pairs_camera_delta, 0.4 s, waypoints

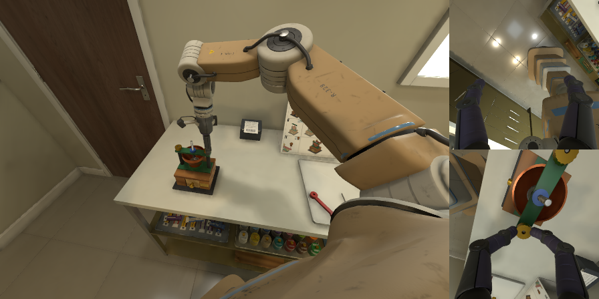R -66 -2 605, -1 75 66, -22 -64 73, 18, tips 0 -18 145, 0 16 145. L -415 124 89, 0 75 67, 81 -39 44, 126, tips 0 75 146, 0 -74 147. Base. Head -36 42. Camera 590, 0 -74 -67

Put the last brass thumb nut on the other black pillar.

R: position x=+0 y=-1 z=+0 rotation rx=-0.1 ry=+8.6 rz=+7.8 grip=-15 thumb thumb_x=+0 thumb_y=+19 thumb_z=-8 index index_x=+0 index_y=-27 index_z=-13 | L: position x=+0 y=+0 z=+0 | base forward=+0 left=+0 turn_left=+0.0
